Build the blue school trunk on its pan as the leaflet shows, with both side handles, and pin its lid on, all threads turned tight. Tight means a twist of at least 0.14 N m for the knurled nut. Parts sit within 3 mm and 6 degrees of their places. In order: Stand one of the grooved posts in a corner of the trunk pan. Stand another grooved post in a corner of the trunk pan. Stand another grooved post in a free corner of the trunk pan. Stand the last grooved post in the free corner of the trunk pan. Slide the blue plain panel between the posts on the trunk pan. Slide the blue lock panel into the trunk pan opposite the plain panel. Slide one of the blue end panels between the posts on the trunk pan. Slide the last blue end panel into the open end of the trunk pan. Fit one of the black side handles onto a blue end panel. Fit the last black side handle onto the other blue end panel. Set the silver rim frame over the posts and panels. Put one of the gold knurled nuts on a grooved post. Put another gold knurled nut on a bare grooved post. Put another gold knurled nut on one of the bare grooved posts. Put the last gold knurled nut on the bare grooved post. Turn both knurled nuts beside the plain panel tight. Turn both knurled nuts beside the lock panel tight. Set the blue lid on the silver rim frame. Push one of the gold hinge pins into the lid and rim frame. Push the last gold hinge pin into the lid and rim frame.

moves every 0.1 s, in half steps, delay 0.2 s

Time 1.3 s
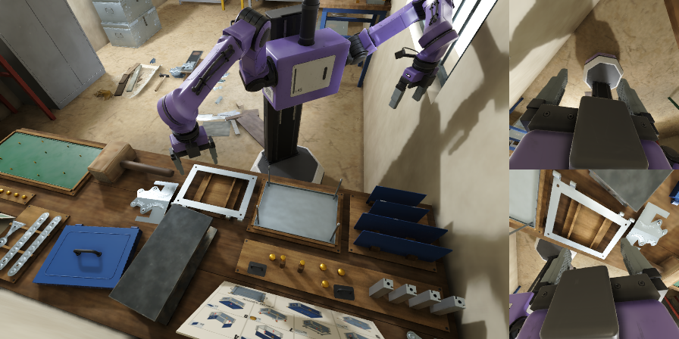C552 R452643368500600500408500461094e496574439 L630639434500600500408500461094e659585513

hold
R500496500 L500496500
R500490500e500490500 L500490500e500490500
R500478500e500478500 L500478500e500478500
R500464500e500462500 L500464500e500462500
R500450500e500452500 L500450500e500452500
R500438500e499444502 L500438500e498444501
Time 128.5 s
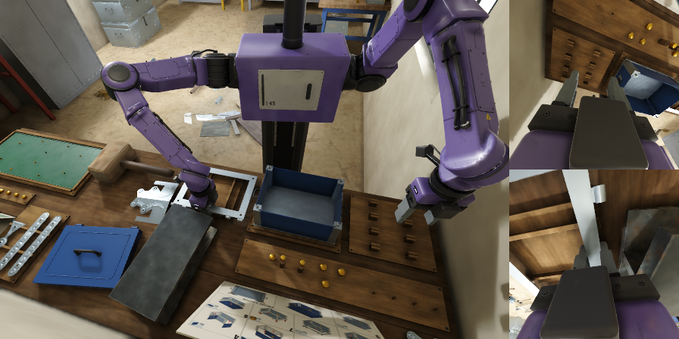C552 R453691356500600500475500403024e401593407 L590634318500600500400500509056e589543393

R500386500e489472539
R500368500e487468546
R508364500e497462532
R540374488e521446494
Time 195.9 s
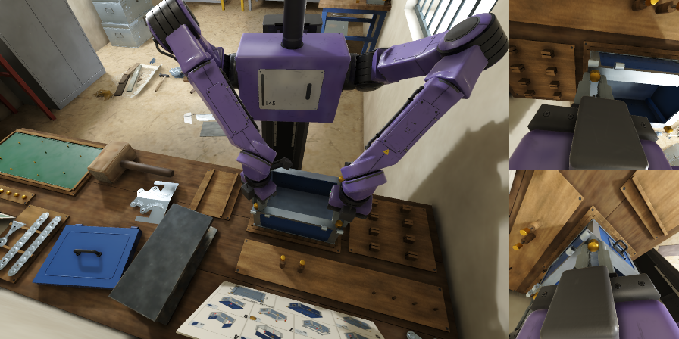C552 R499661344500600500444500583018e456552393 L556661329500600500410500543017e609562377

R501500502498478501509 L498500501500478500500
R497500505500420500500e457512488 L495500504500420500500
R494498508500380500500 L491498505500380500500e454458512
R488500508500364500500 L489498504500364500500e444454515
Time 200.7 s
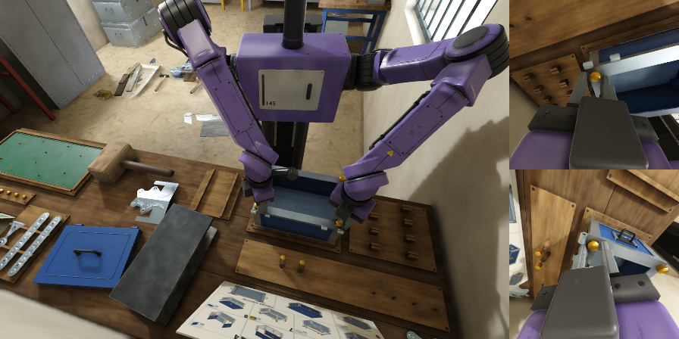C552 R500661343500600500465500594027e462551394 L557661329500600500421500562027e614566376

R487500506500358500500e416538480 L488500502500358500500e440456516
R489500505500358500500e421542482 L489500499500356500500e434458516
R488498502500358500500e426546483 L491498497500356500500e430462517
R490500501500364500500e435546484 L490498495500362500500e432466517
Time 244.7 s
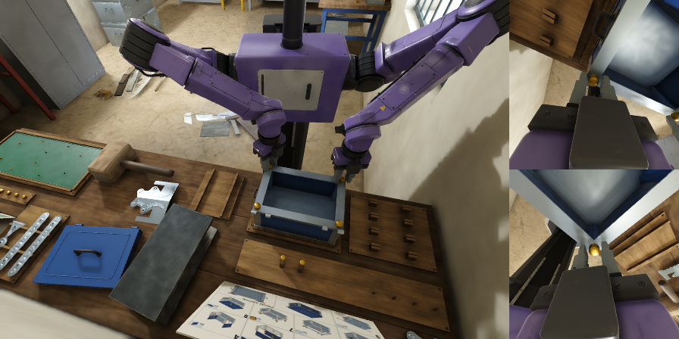C552 R507661381500600500427500432022e437562391 L565661366501600500400501494022e623554396

R502500499500642500500e550442535 L500500500501642502500e555562481
R500500500500648500500 L500500500500648500500
R500500500500650500500e562444544 L500500500500650500500e546564486
R500500500500648500500 L500500500500650500500
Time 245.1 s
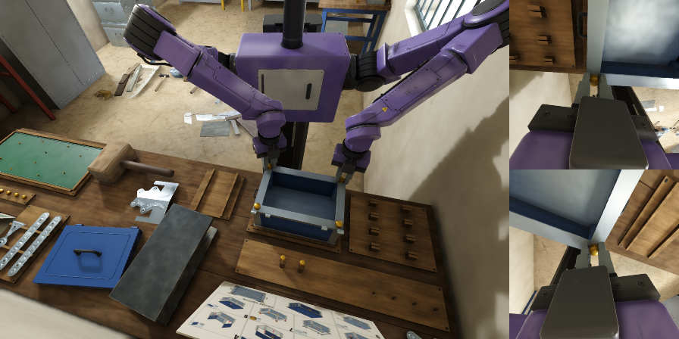C552 R507661381500600500405500468018e442555394 L565661366500600500407500536017e629559394

R500500500499642502500e567452547 L500500500500642500500
R500500500499604502500 L500500500501602502500
R500500500499552502510 L500500500501552502510
R500500500500478500509 L500500500500478500500
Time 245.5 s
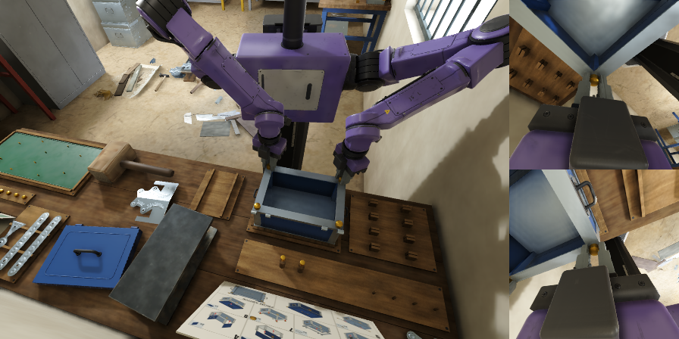C552 R507661381500600501417500556018e452546402 L565661366501600500472500596017e636569392

R500500500500416500500e460526471 L500500500500418500500e487474504
R498500501500376500500 L500500500500376500500
R498500499500358500500e433552453 L498500501500358500500e469454509
R499500498500354500500 L498500501500354500500
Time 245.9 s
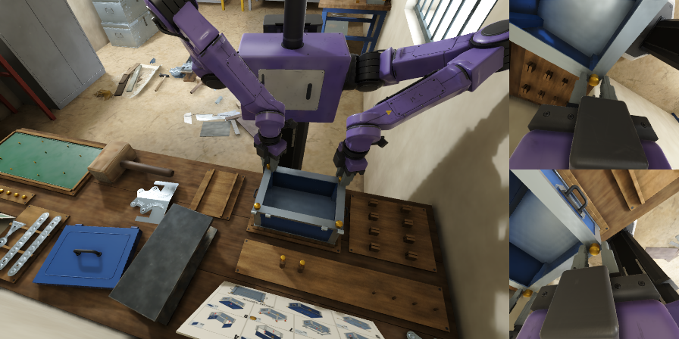C552 R508661381500600500426500567027e453546402 L566661366500600500486500599027e636569392

R499500498500352500500e437564457 L500500500500352500500e456444513
R500500500500352500500 L500498500500352500500
R500500500500360500500e448562466 L500498500500358500500e449444518
R500500500500398500500 L499498498500396500500
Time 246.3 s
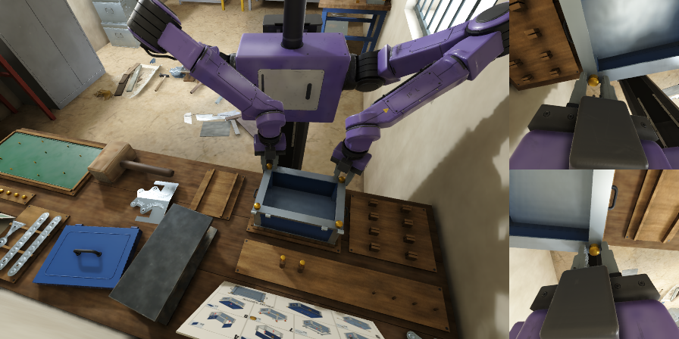C552 R507661381500600500400500497027e443554395 L565661366500600500422500563027e630561394

R500500500500448500473 L500500500500448500472
R500500500500522500500 L502500499500522500500
R500500500500582500500e524466518 L500500500500582500500e536536489
R502500499500624500500 L500500500500624500500
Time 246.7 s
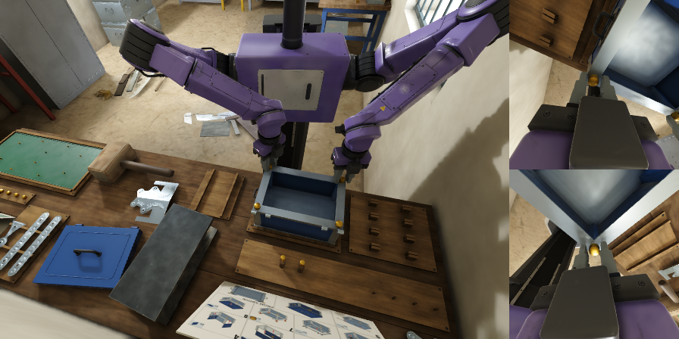C552 R507661381500600500427500432019e436562390 L565661366500600500400500495020e624554396

R502500499500642500500e550442535 L500500500501642502500
R500500500500648500500e558440539 L500500500501648502500
R500500500498650501500 L500500500501648502500
R500500500499648502500e568444546 L500500500500648500500e540558488
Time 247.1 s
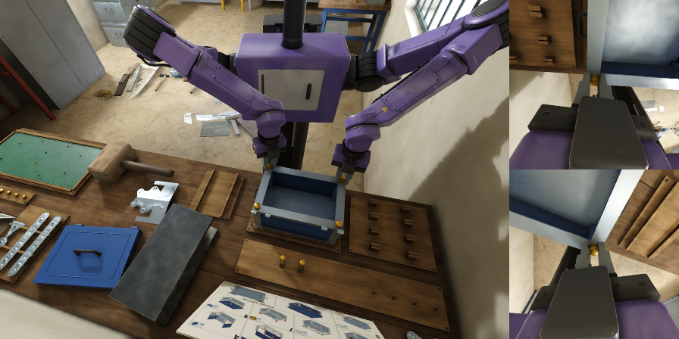C552 R507661381500600501405500468018e441555394 L565661366501600500407501537017e629560394

R500500500499642502500 L500500500500642500500
R500500500500604500500 L500500500500604500500
R500500500500552500510 L500500500500552500510
R500500500500478500509e487508491 L500500500500478500500
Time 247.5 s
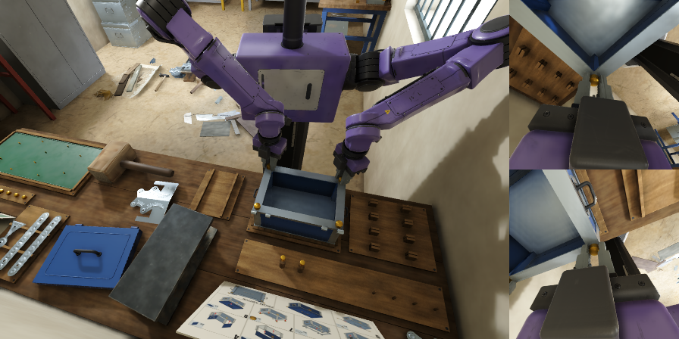C552 R507661381500600500412500547018e452546401 L565661366500600500463500593017e636569392

R500500500500416500500 L500500500500418500500e487476506
R498500499500376500500 L500500500500376500500
R498500499500360500500e433552453 L498500501500358500500e470452511
R498500499498354501500 L500498500500354500500
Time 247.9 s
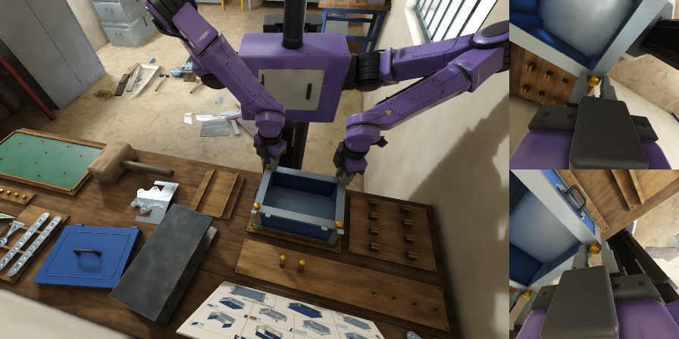C552 R507661381500600501421500561027e452546402 L565661366500600500479500598027e636570392

R500500500498352499500e438562456 L500498500500352500500e459444515
R500500500500352500500 L500498500500352500500
R500500500500360500500e450564465 L500500500500358500500e451444517
R499500498500398500500 L500500500500396500500
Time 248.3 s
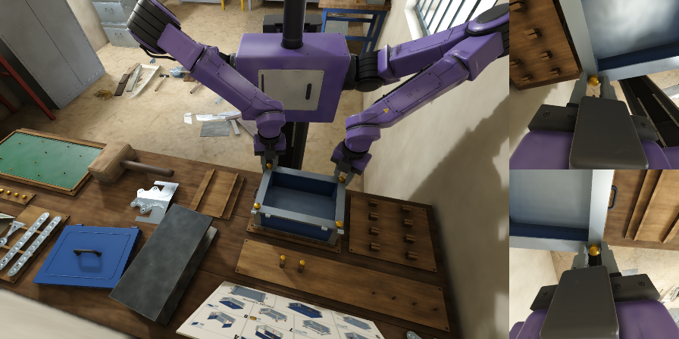C552 R507661381500600500401500487027e443554395 L565661366500600500416500554027e631561394

R499500498500448500473 L500500500500448500472
R500500500500522500500 L500500500500522500500
R502500499500582500500e526464517 L500500500500582500500e534536488
R502500499500624500500 L500500500500624500500
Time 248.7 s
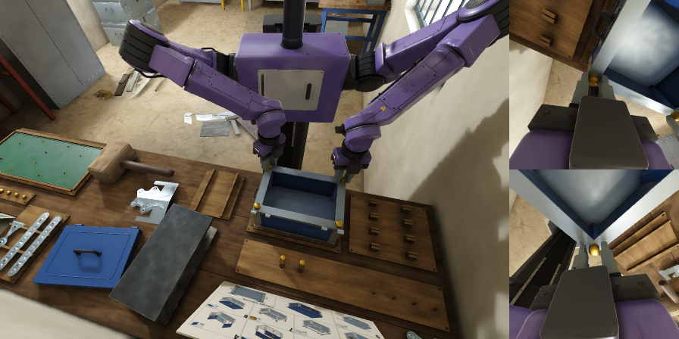C552 R507661381500600500427500432019e436562390 L565661366500600500400500494018e624554396

R502500499500642500500e550442535 L500500500500642500500e554562484
R500500500500648500500 L500500500501648502500
R500500500500648500500e561442542 L500500500501650502500
R500498500499648502500e568444544 L500500500501650502500
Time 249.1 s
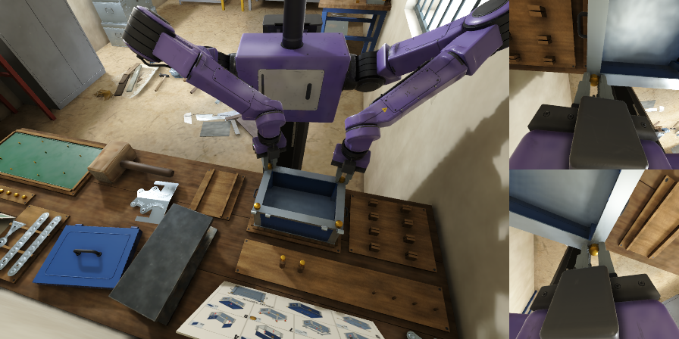C552 R507661381500600501402500478018e441556394 L565661366501600500411501546017e630560394

R500498500499642502500 L500500500500642500500
R500498500499604502500 L500498500500602500500
L500498500500558500500
R500498500500524500500 L500498500500524500500
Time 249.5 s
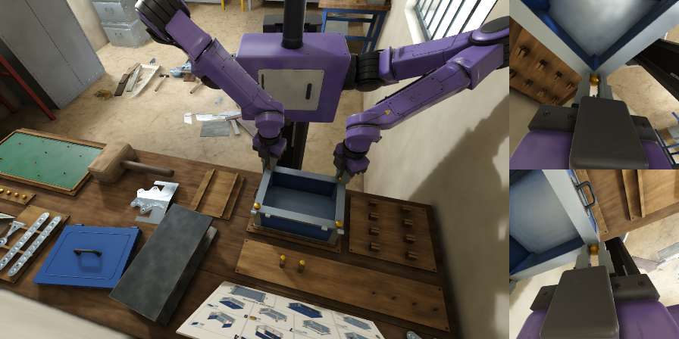C552 R507661381500600500417500556018e451547401 L565661366500600500472500596017e636569392

hold
hold
hold
hold
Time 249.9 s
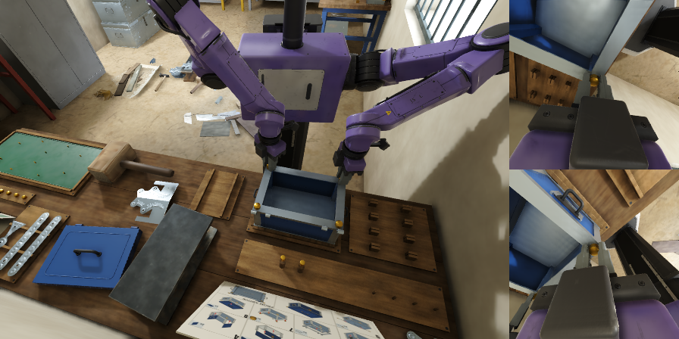C552 R507661381500600500434500575018e455544404 L565661366500600500498500600017e637571391

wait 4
R498496501500454500510e472516483 L500498500500454500510e497492503
R498496501500408500509 L500498500500408500500
R498498501500372500500e435546457 L500498500500372500500
R498502501500358500500 L498498501500358500500
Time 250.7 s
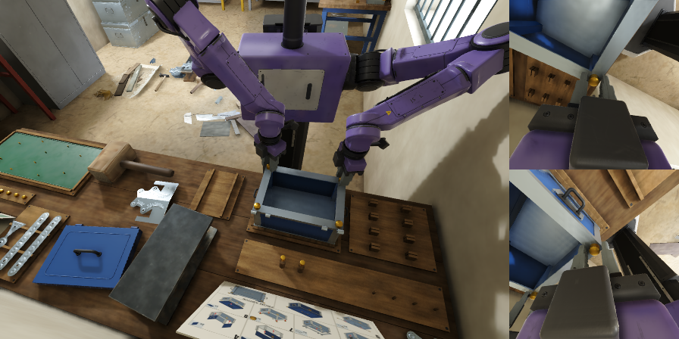C552 R507661381500600500427500568028e454545403 L565661366500600500487500599027e637571391

R498502499500354500500e436562455 L498498501500354500500e464448513
R500500500500352500500 L500500500500352500500
R502500499500352500500e442566461 L502500499500350500500e455444516
R502500499500358500500 L502500499500358500500
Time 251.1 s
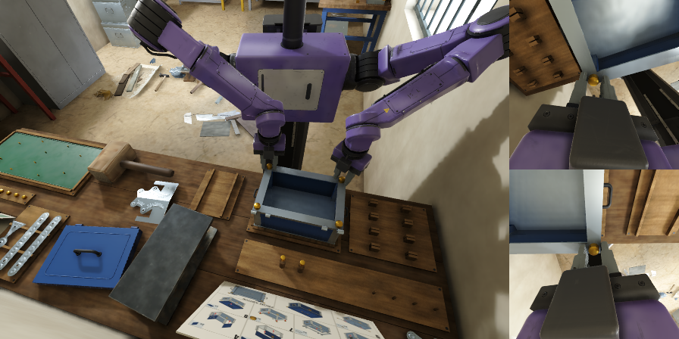C552 R507661381500600500400500497027e444552396 L565661366500600500422500563027e633564393

R499500498500396500500 L500498500500396500500
R499500498500448500473 L500498500500448500472
R500500500500522500500e503492503 L500500500500522500500e513514496
R502500499500584500500 L500500500500582500500
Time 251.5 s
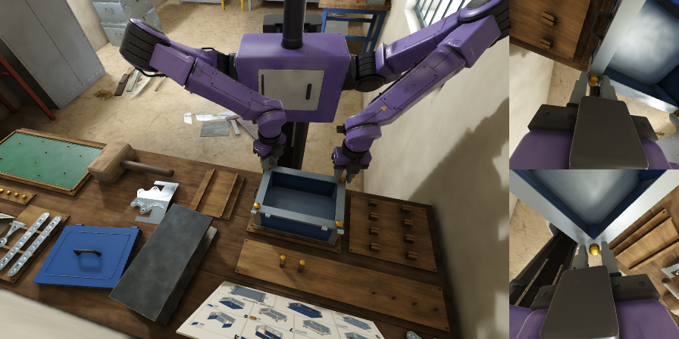C552 R507661381500600500426500433027e437562391 L565661366500600500400500497027e625555396

R502500499500624500500e538448528 L500500500500624500500e551556482
R502500499500642500500e548440535 L500500500500642500500
R500500500500648500500e555440537 L500500500501648502500
R501498502498650501500e561440542 L500500500501650502500
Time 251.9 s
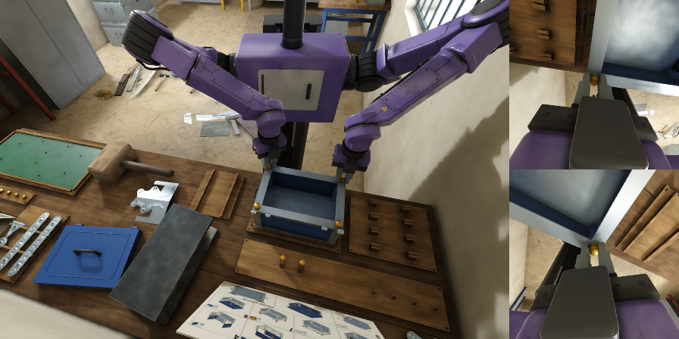C552 R507661381500600501405500468018e439558393 L565661366501600500407501536017e628558395

R501498502498650501500 L500500500501650502500
R500498500498642501500 L500500500500642500500
R500498500500604500500 L500500500500604500500
R499498498500552500510 L500500500500552500510e511520496
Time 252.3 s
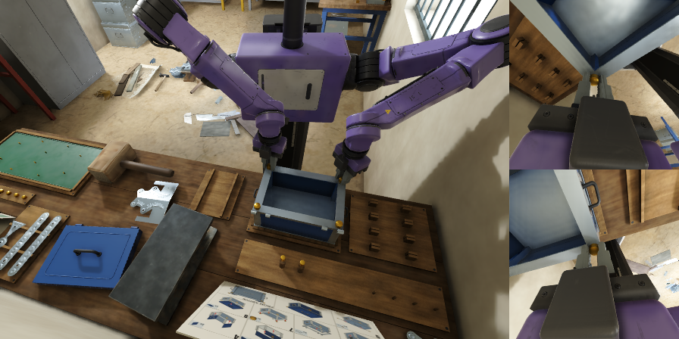C552 R507661381500600500412500547018e448549399 L565661366500600500463500593018e635568392

R498498501500480500508e484510490 L500500500500480500508
R498498501500418500500 L498500501500418500500
R498500501500378500500e437548457 L498500501500378500500e476460510
R498500499500360500500 L498500501500360500500
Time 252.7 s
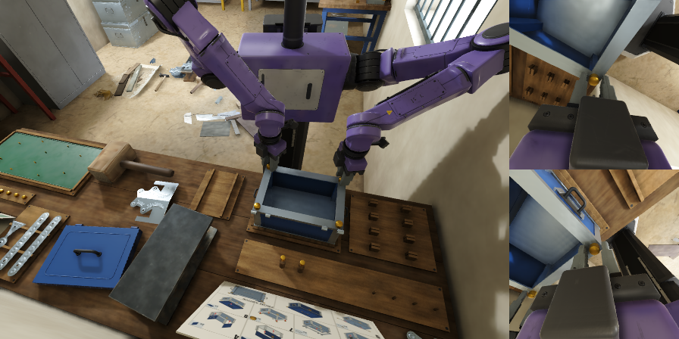C552 R507661381500600500426500567028e454545403 L566661366500600500486500599027e638571391

R498500499500354500500e436562455 L500500500500354500500e464448513
R499500498500352500500 L502500499500352500500
R502500499500352500500e446564460 L502498499500350500500e455442516
R500500500500358500500 L500498500500358500500
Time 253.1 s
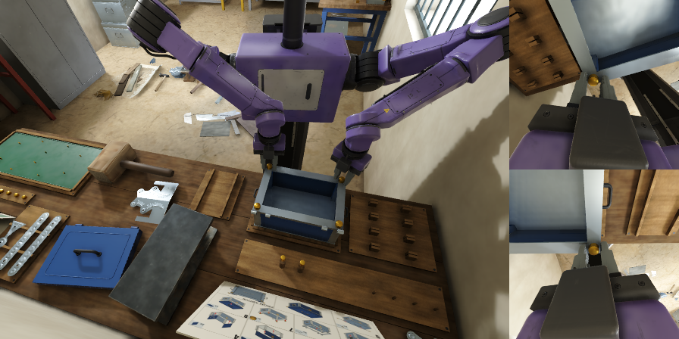C552 R507661381500600500400500497027e444553396 L565661366500600500422500563027e633564393

R500500500500398500500 L500498500500396500500
R499500498500446500473 L500500500500444500473
R500500500500500500500e498502501 L500500500500500500500e504506499
R502500499500540500500e509486508 L500500500500540500500e521522494
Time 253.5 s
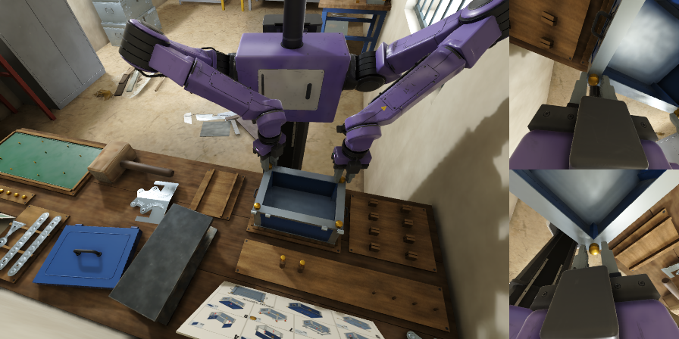C552 R507661381500600500423500437027e436562391 L565661366500600500400500501027e625555395

R502500499500566500500 L500500500500566500500
R500500500500572500500 L500500500500572500500
R500500500498556501500e516478512 L500500500500556500500
hold
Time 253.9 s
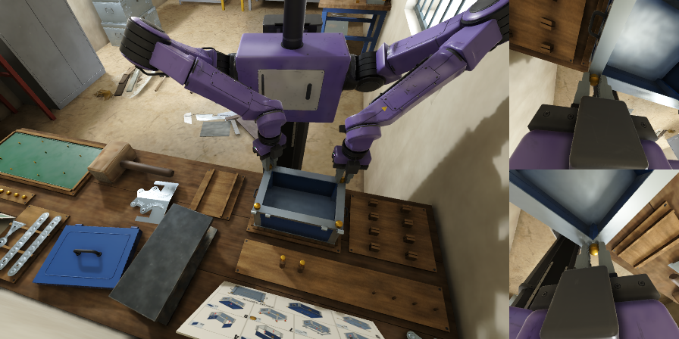C552 R507661381500600501414500448019e437561391 L565661366500600500401500515019e627557395

hold
hold
hold
hold
